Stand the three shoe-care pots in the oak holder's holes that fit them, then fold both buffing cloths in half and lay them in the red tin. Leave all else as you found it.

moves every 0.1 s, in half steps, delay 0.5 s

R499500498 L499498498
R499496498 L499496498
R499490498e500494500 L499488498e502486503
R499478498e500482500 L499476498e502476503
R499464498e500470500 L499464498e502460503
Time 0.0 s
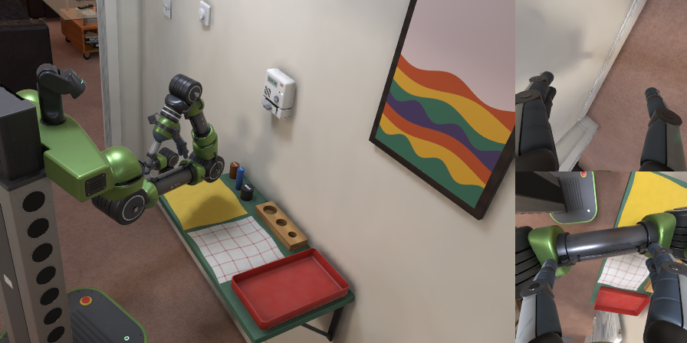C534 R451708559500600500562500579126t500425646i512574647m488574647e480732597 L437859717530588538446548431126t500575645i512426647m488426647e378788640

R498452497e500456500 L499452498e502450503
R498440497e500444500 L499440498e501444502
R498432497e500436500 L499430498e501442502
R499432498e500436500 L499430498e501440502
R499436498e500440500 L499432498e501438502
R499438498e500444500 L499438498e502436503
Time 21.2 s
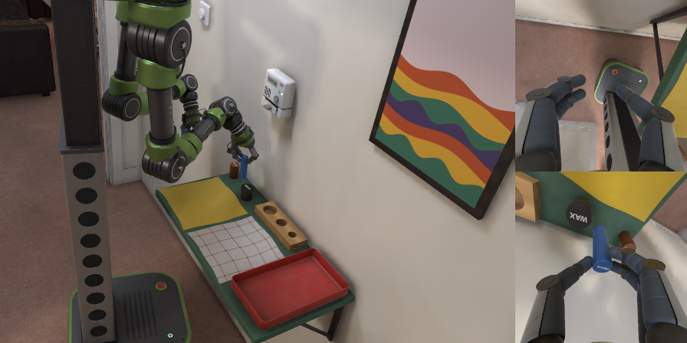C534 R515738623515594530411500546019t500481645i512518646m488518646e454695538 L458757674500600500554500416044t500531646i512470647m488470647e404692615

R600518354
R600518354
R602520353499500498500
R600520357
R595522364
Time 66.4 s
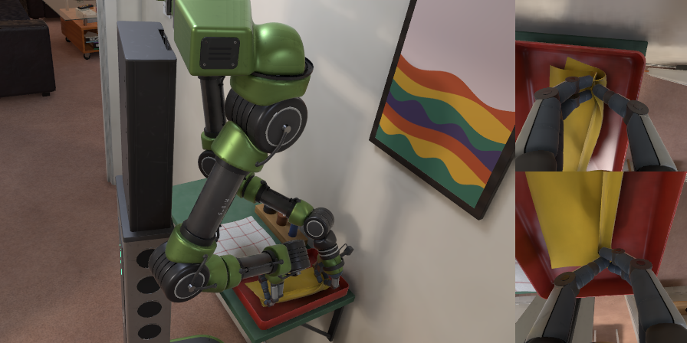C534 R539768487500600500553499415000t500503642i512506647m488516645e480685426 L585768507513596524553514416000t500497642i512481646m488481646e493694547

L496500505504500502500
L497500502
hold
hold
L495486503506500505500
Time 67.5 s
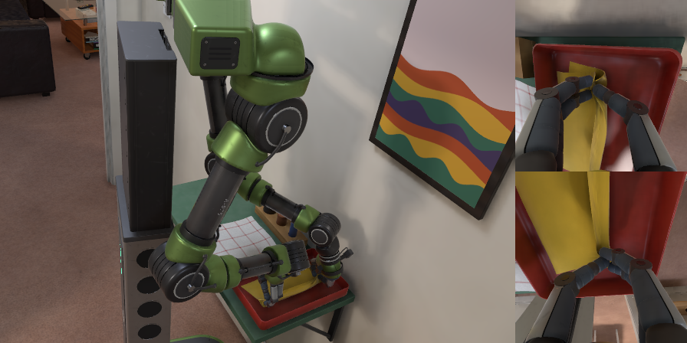C534 R538768487500600500553500415000t500503642i512506647m488516645e480685426 L581769513502590543550536421000t500497642i512481646m488481646e498692544

L494518509505500504500
L497536510499500498500
L499544508495500496500
L497540507495500496500
L499532506
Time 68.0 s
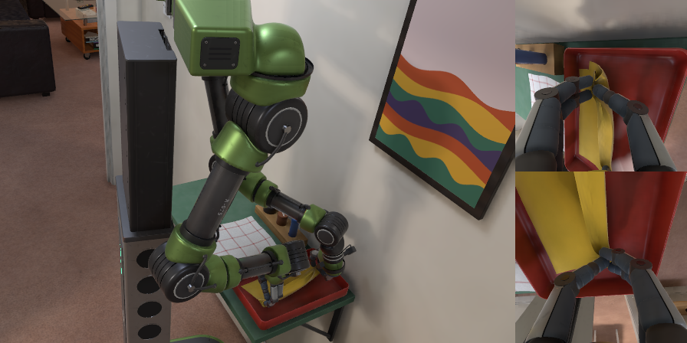C534 R538768487500600500553500415000t500503642i512506647m488516645e480685426 L579761515494583556546552428000t500497642i512481646m488481646e501691541

L498520504496500498500
hold
hold
hold
hold
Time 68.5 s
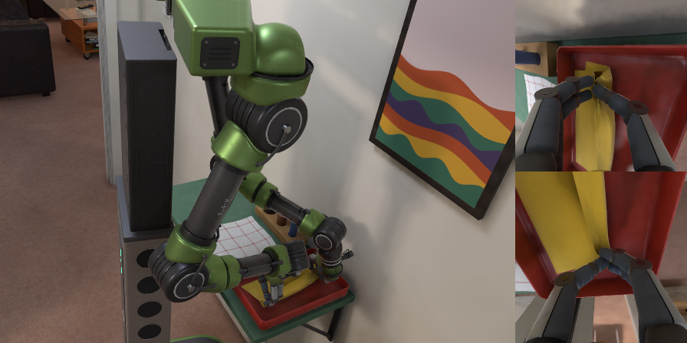C534 R538768487500600500553500416000t500503642i512506647m488516645e480685426 L579767516494583556546552428000t500497642i512481646m488481646e502691541

R495492503 L500488497
R495484506 L502474496
R491476509 L504460492
R492470510 L506452491
R492468510 L510452483
R494468509 L514458478499500498500
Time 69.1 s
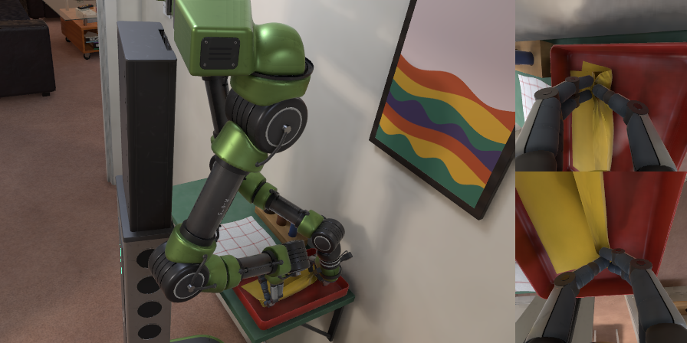C534 R538768487500600500553500415000t500503642i512506647m488516645e480685426 L579769516494584554546551427000t500497642i512481646m488481646e502691541

R496476505 L518472473496500498500
L518486470495500496500
R500500497 L518500473487500492500
R503512493 L516512474478500486500
R504520492 L510522483469500480500
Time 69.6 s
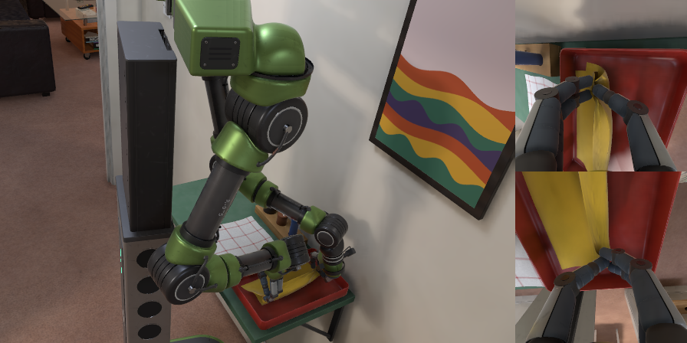C534 R538764488500600500554499416000t500503642i512506647m488516645e480685424 L580763515494584554546550427000t500497642i512481646m488481646e502691541

R504524492 L506526491464500477500
R503526493 L502528496460500474500
R503526493 L502528499460500474500
R503522493 L502524499464500477500
R501518494 L502518499472500481500
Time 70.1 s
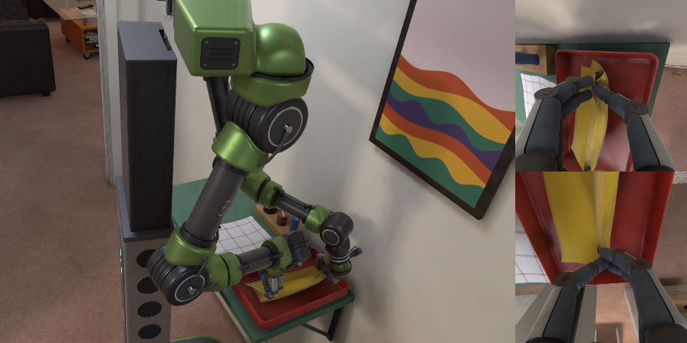C534 R538762488500600500553500416000t500503642i512506647m488516645e480685424 L584760509497587550548545424000t500497642i512481645m488481646e504690539

L500512500482500488500
hold
hold
R500500500
L497498500499500498500
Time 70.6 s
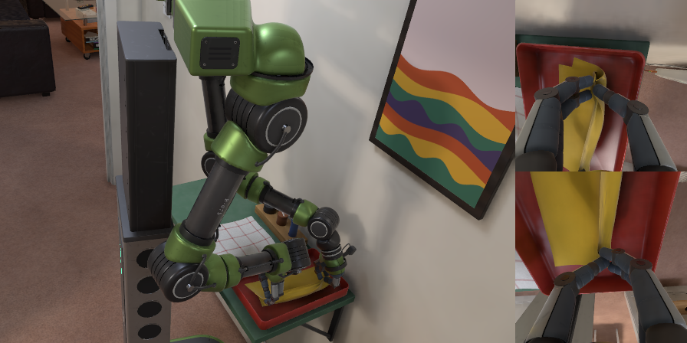C534 R539766487500600500553500415000t500503642i512506647m488516645e480685426 L585766507511596527552517417000t500497642i512481645m488481646e495693546

hold
hold
R499494498t500510494 L498496501m500512497
R500490497t500500499i500493496m500499500 L498490501499500498500t500500498i500504498m500507498
R501478492t500481503i500510499m500507501 L499478498495500496500t500519503i500496500m500497500
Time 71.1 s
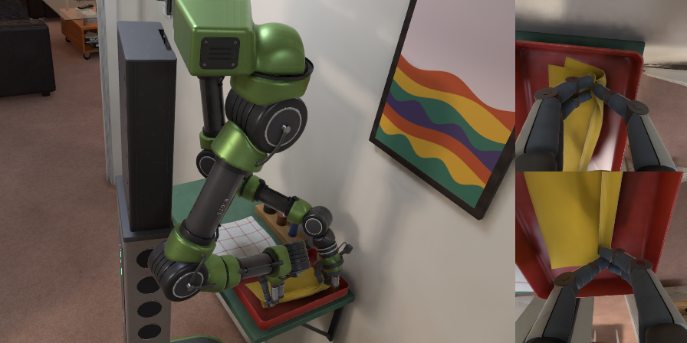C534 R539768487500600500553500415000t500503642i512506647m488516645e480685427 L586768507516597519553508416000t500497642i512481645m488481646e491694548

R502466489t500474503i500517499m500513502 L499466496491500494500t500531503i500489501m500490500
R501444487t500470503i500523500m500513502 L498446494491500494500t500530503i500488502m500487501
R494430492t500479501i500518500 L493430497492500496500t500520501m500491501
R471430518i500511500 L471430525493500500500
R444442552 L444444559492500506500t500503500
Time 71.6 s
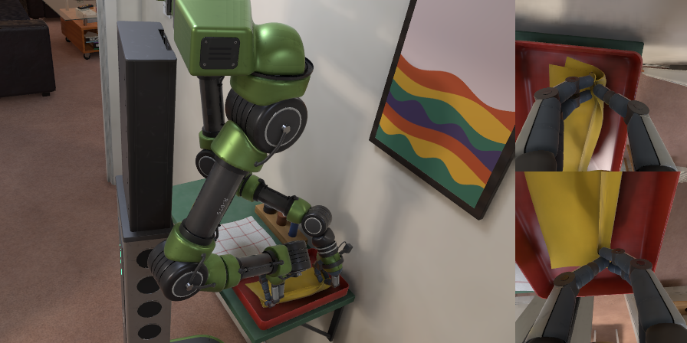C534 R539767486500600500553500415000t500502642i512506647m488517645e480685427 L585767507517597519553507416000t500498642i512482645m488482646e491694548

R420466581 L418468592492500510500
R408484599 L403486610492500513500
R401498609 L396498620492500513500
R395504615 L391504626490500514500
R390506619 L388506630492500516500
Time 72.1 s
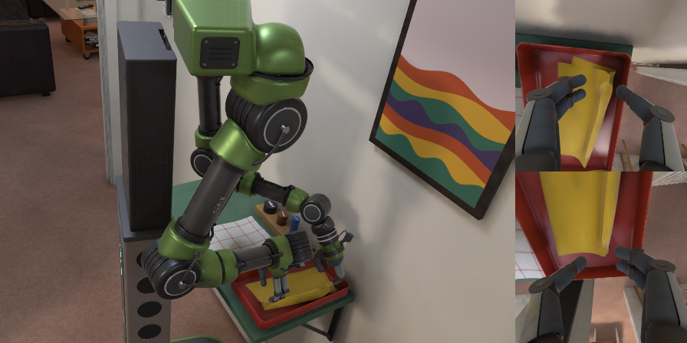C534 R538757486500600500553499415043t500470646i512529646m488530647e476684426 L584756507519597513553501415043t500531645i512471647m488471646e487695551

R387506621 L387506631492500516500
R386506622 L387506631492500516500
R386508619 L388508630493500515500
R400522605 L400522612494500512500
R419538584 L420538588495500511500
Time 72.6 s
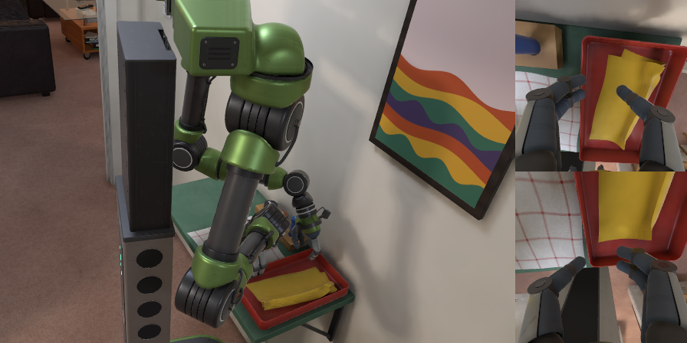C534 R521754504501600499554498416044t500469646i512530646m488530647e497685411 L565754529511599507553500415043t500531645i512470647m488470646e468694557

R446544555501502502500 L447546557
R470540531 L471542532
R486526512 L488528514
R497514502
hold
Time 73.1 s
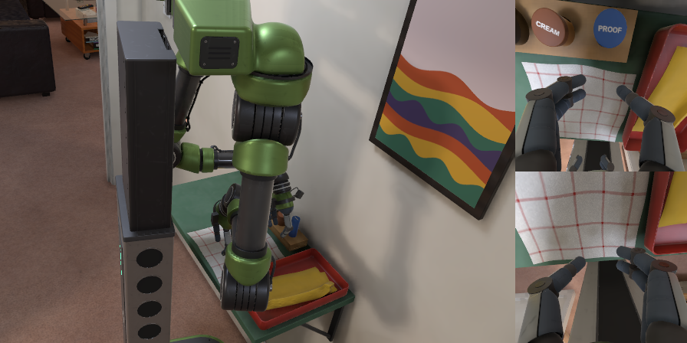C534 R501756526501600499553499415044t500469646i512530646m488530647e516692425 L545756553502600502553500415043t500531645i512470647m488470646e451690549

R500502500 L500502500
hold
hold
hold
hold
